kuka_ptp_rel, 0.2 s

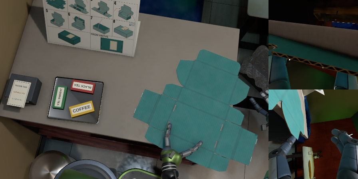R joints 26 24 45 56 -70 -99, 659 -256 70, 60 80 4, 1 -6 100, 99, tips 0 -59 146, 12 58 147, -12 58 147. L joints -69 -13 79 -78 -90 20, 402 -4 25, 95 -25 -19, 24 97 -8, 126, tips 0 75 146, 12 -74 147, -12 -74 147. Torso joints 697. Base. Camera 134 137 1365, 28 9 -96, 33 -94 0

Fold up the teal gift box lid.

R: PTP_REL {A1 -0.19, A2 1.99, A3 -3.78, A4 0.65, A5 1.02, A6 -4.56}
R: GRIP(99.9)
L: PTP_REL {A1 -0.07, A2 0.53, A3 -1.73, A4 0.01, A5 0.19, A6 1.18}
